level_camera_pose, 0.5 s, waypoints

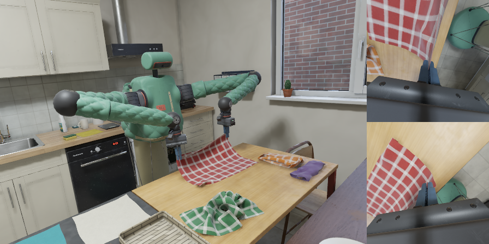R -61 471 1178, 9 99 -11, -100 9 -2, 3. L 244 450 1443, 1 100 0, -63 1 78, 2. Base. Camera 707, -2 23 97, 100 8 0
R485618545509599489400509498003 L561613611501600500437501578002 B500500500

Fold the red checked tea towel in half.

R485617543509599489400509498005 L562612609500600501438499578000
